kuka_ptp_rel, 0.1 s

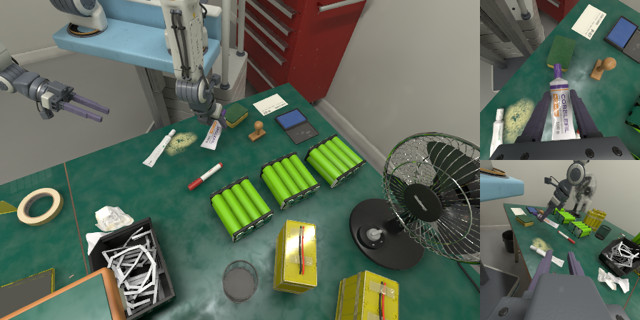R joints 3 46 131 81 70 171, 576 25 914, -7 93 -35, 97 15 20, 30. L joints 26 33 137 -29 33 -2, 443 337 838, -41 9 -91, 6 100 7, 39. Torso joints 684. Camera 971 535 1456, -55 -12 -83, -27 96 4

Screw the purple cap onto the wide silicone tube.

L: PTP_REL {A1 0.50, A2 0.36, A3 0.62, A4 -7.63, A5 -1.48, A6 -0.56}
L: GRIP(34.3)
